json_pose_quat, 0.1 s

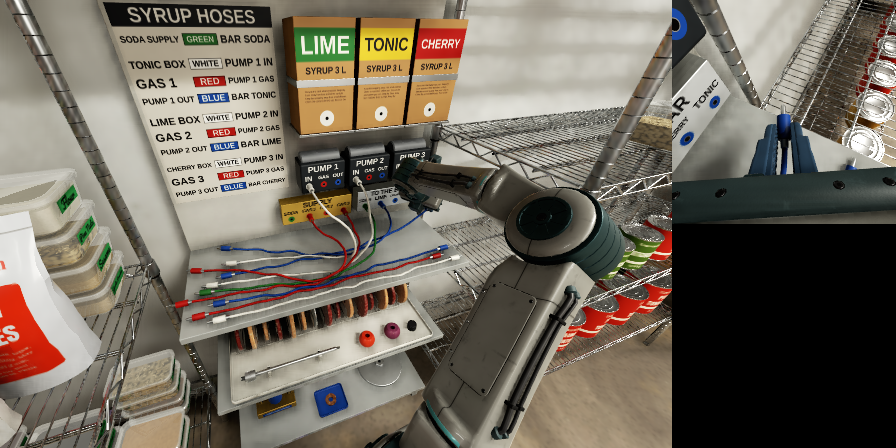R 567 -428 100, 32 -64 -70, -89 -45 -1, 13. Base. Head -23 34. Camera 5 115 531, 76 -33 -56, -39 -92 0
{"arm": {"position": [0.567, -0.428, 0.100], "rotation": [0.202, 0.783, -0.485, 0.332], "gripper": 0.013}, "base": [0.000, 0.000, 0.000], "head": [-0.405, 0.594]}

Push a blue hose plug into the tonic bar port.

{"arm": {"position": [0.568, -0.430, 0.109], "rotation": [0.175, 0.826, -0.409, 0.346], "gripper": 0.000}}
